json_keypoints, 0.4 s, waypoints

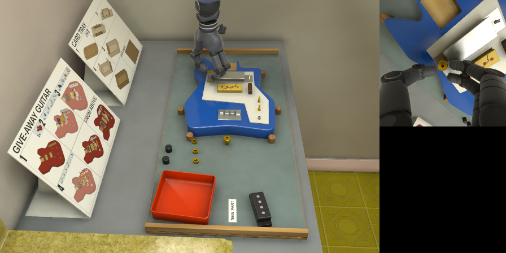R 884 -367 82, 0 0 -100, -90 44 0, 21, tips 0 -23 158, 15 22 160, -15 20 160. Base. Camera 490 762 911, 29 -68 -67, -93 -35 -5
{"arm": {"points": [884.2, -367.6, 201.6, 902.6, -376.5, 81.6, 865.4, -358.5, 81.7], "thumb": [0.0, -22.8, 158.3], "index": [15.2, 21.6, 160.3], "middle": [-15.2, 20.5, 159.6]}, "base": [0.0, 0.0, 0.000]}

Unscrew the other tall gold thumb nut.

{"arm": {"points": [888.8, -371.3, 201.2, 894.7, -391.3, 81.2, 881.7, -351.8, 81.2], "thumb": [0.0, -23.4, 158.3], "index": [15.2, 21.3, 160.2], "middle": [-15.2, 20.1, 159.4]}}
